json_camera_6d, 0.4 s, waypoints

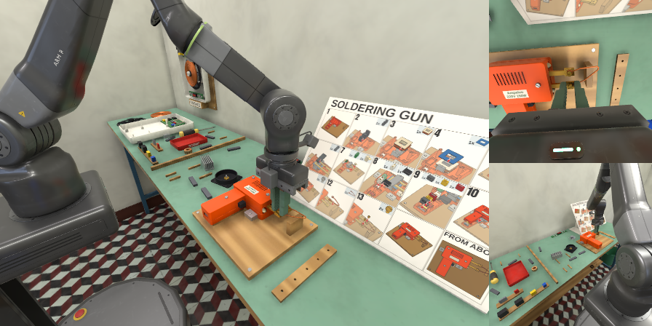R 82 103 519, 6 88 46, 61 34 -71, 14. Base. Camera 402, -5 -88 -47
{"arm": {"position": [0.082, 0.103, 0.519], "rotation": [0.787, -0.325, 0.524, 0.614, 0.337, -0.714], "gripper": 0.014}, "base": [0.000, 0.000, 0.000]}

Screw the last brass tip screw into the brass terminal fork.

{"arm": {"position": [0.083, 0.103, 0.519], "rotation": [0.046, -0.468, 0.882, 0.997, -0.026, -0.066], "gripper": 0.014}, "base": [0.000, 0.000, 0.000]}
